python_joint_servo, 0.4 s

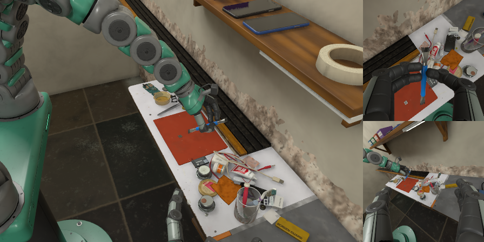R joints 37 11 24 21 27 29 -12, 542 -476 302, 59 75 -30, 70 -66 -28, 126, tips 0 -75 146, 12 74 147, -12 74 147. L joints -18 9 -17 26 50 6 61, 674 -90 162, 56 -14 -81, -43 -89 -14, 5, tips 0 13 129, 12 -10 130, -12 -9 131. Camera 431 -730 761, 16 74 -65, 98 -22 0
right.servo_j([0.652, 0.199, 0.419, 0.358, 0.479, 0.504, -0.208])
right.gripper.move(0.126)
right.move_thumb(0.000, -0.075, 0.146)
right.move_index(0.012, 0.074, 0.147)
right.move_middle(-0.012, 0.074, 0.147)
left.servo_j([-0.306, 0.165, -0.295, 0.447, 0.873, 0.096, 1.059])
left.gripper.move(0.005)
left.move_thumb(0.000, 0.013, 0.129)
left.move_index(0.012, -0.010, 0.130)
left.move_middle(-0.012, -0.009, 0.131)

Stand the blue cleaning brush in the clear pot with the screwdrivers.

left.servo_j([-0.638, 0.177, -0.241, 0.507, 0.969, -0.133, 1.142])
left.gripper.move(0.000)
left.move_thumb(0.000, 0.008, 0.127)
left.move_index(0.012, -0.007, 0.129)
left.move_middle(-0.012, -0.005, 0.128)
